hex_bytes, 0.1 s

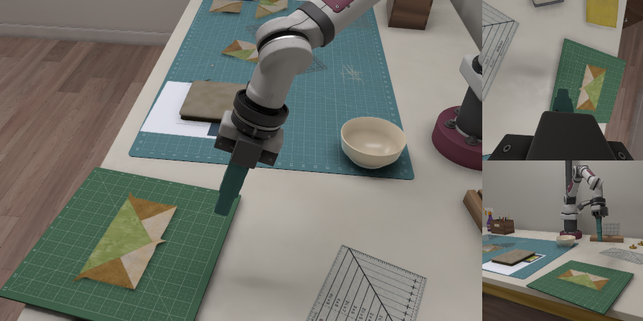R -24 472 447, -30 94 -13, -95 -29 13, 0. Camera 605, 0 65 76, 100 0 0

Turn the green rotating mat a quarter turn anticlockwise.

80D83791A7B1826819FFF
